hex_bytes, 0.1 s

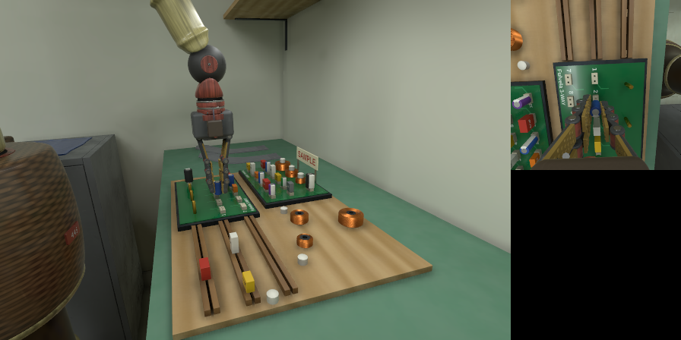R -104 244 644, 0 100 0, -96 0 -29, 15. Camera 325, -1 31 95, 100 4 0

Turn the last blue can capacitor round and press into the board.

7FB7FA831800800800FFF
